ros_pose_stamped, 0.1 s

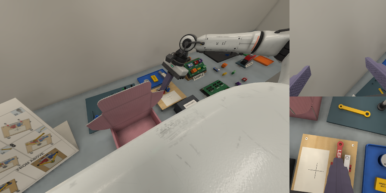R 400 -316 71, 0 34 -94, 100 -2 0, 0. L 407 295 513, 77 -58 -28, -63 -77 -13, 128. Base. Head -30 54. Camera 133 -37 509, 50 -30 -81, -51 -86 0
right_pose: {position: {x: 0.4000, y: -0.3158, z: 0.0709}, orientation: {x: -0.704, y: -0.689, z: -0.121, w: 0.121}}
right_gripper: {position: 0.0000}
left_pose: {position: {x: 0.4067, y: 0.2951, z: 0.5127}, orientation: {x: 0.740, y: -0.305, z: 0.580, w: 0.150}}
left_gripper: {position: 0.1280}
base: {forward: 0.0000, left: 0.0000, turn_left: 0.000}
head: {pan: -0.530, tilt: 0.947}

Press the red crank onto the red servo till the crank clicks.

right_pose: {position: {x: 0.4023, y: -0.2965, z: 0.0828}, orientation: {x: -0.677, y: -0.713, z: -0.134, w: 0.125}}
right_gripper: {position: 0.0150}
left_pose: {position: {x: 0.4065, y: 0.2954, z: 0.5134}, orientation: {x: 0.740, y: -0.305, z: 0.581, w: 0.150}}
base: {forward: -0.0001, left: 0.0000, turn_left: 0.000}
